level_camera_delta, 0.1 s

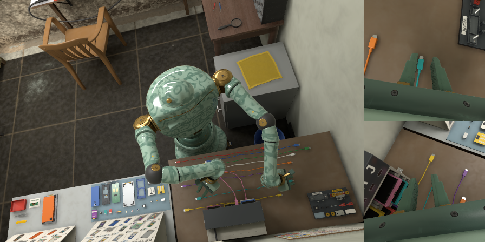R -156 1386 164, -45 77 -45, -71 0 71, 25. L 325 1531 236, 64 76 8, 13 0 -99, 25. Base. Camera 1577, -17 91 38, 98 18 0

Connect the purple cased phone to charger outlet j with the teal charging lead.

R490534501500518500500 L500500500
